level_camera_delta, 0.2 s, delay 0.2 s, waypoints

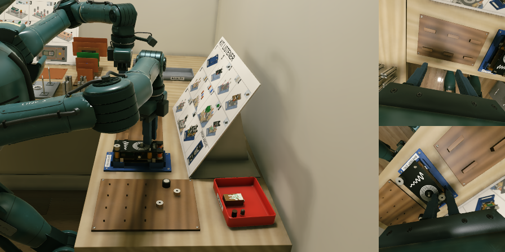R -70 522 928, 1 100 0, 36 -1 93, 21. L -168 453 1123, 0 100 0, 8 0 -100, 68. Base. Camera 584, 3 46 89, 100 -7 0

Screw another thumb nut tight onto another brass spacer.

R501496499500496500501 L501500499500498500500 B500500500
